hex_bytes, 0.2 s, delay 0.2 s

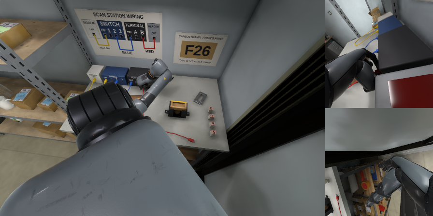R 240 636 -113, -34 26 91, 45 89 -9, 96, tips 17 -13 122, 29 106 123, 6 107 125, -18 107 121. L -130 620 608, -3 98 20, 99 0 17, 3, tips 15 -32 107, 25 -57 110, 6 -45 63, -14 -43 56. Base. Head 56 56. Camera 655, 0 82 57, 100 0 0

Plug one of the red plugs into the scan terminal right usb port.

800800800800800800000800800800800800800800800800800800800800800800800800800FFF8008008008008137F0800800800800800800800800800800800
